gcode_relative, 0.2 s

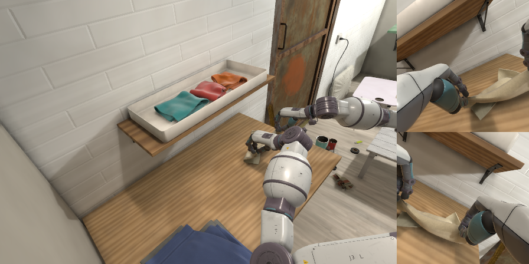R 809 5 104, 27 16 -95, 94 19 30, 0, tips 20 55 150, 28 65 154, 6 67 152. L 764 211 107, 32 0 -95, -90 -31 -30, 0, tips 24 -51 152, 34 -69 154, 7 -66 152. Base. Camera 217 791 844, 70 -36 -61, -53 -84 -11

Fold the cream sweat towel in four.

M100 (base) 2.2 0.5 0.0
